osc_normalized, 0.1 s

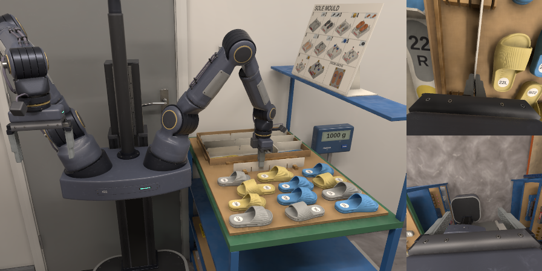R 412 -170 306, 0 0 -100, 0 -100 0, 110. L 52 531 44, 0 -1 -100, 100 1 0, 2. Base. Camera 1205 80 642, -92 17 -36, 18 98 0

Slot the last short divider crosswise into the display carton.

[0.000, 0.000, 0.000, 0.000, 0.000, 0.000, -1.00, 0.000, 0.000, 0.081, 0.000, 0.000, 0.000, 0.95, 0.000, 0.000, 0.000]
